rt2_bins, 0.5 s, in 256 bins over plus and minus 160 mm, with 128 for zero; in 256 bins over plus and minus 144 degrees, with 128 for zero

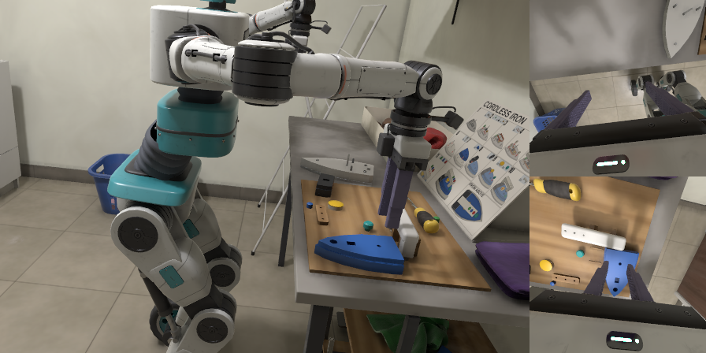R 464 -372 101, 0 0 -100, 2 -100 0, 43. L 301 354 211, 0 0 -100, 0 -100 0, 128. Base. Camera 199 -1134 451, 2 93 -36, 100 1 10

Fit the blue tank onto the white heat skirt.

0 129 129 128 128 128 128 170 127 129 128 128 128 128 0 128 128 127
